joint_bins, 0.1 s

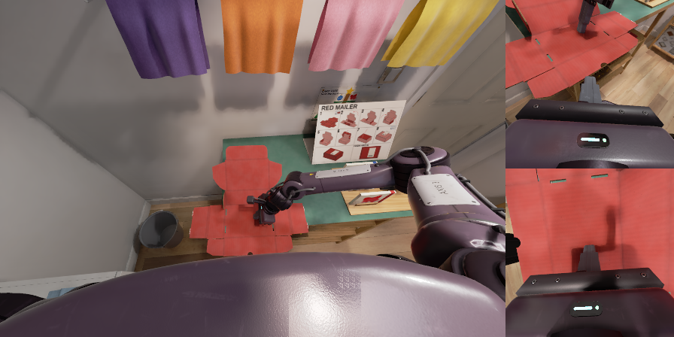R joints 65 37 -114 101 -33 -15 55, 358 -40 863, 3 39 -92, 100 -5 1, 0. L joints -44 47 -47 113 21 7 5, 183 76 880, 62 -58 -52, -68 -73 0, 0. Torso joints 889. Base. Head -5 56. Camera 123 -4 1588, 56 -5 -83, -9 -100 0

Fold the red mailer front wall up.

128 128 128 128 128 128 128 0 136 119 127 114 124 132 129 0 128 128 128 128 128 128
